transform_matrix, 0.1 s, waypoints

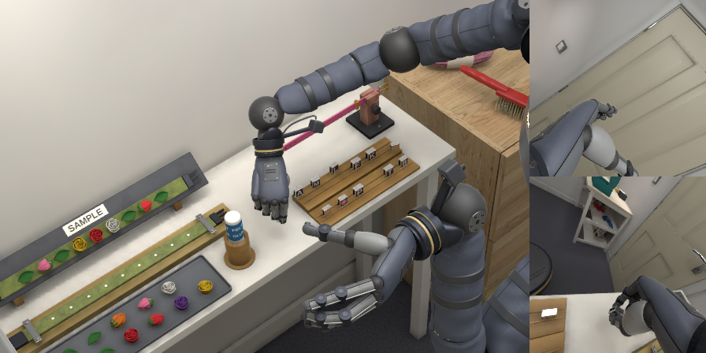R 583 -133 70, 1 0 -100, -3 100 0, 0, tips 15 38 124, 17 58 125, 7 44 68, -10 40 60, -21 40 54. L 500 419 610, 100 -1 8, -1 -100 6, 96, tips 15 12 123, 21 -106 124, 4 -106 125, -13 -107 122, -28 -104 102. Base. Camera 467 1083 1486, 8 -68 -73, -100 -2 -9
right matrix: -1.000 -0.028 0.005 0.583 -0.028 1.000 0.001 -0.133 -0.005 0.001 -1.000 0.070; gripper: 0.000; thumb: 0.015 0.038 0.124; index: 0.017 0.058 0.125; middle: 0.007 0.044 0.068; ring: -0.010 0.040 0.060; little: -0.021 0.040 0.054
left matrix: -0.082 -0.012 0.997 0.500 0.061 -0.998 -0.007 0.419 0.995 0.060 0.083 0.610; gripper: 0.096; thumb: 0.015 0.012 0.123; index: 0.021 -0.106 0.124; middle: 0.004 -0.106 0.125; ring: -0.013 -0.107 0.122; little: -0.028 -0.104 0.102
base: 0.000 0.000 0.000

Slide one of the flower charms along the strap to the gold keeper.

right matrix: -0.922 0.386 0.001 0.574 0.386 0.922 -0.001 -0.172 -0.001 -0.001 -1.000 0.084; thumb: 0.016 0.045 0.121; index: 0.018 0.051 0.123; middle: 0.007 0.044 0.065; ring: -0.010 0.040 0.058; little: -0.021 0.040 0.053
left matrix: -0.082 -0.011 0.997 0.500 0.061 -0.998 -0.006 0.419 0.995 0.060 0.083 0.610
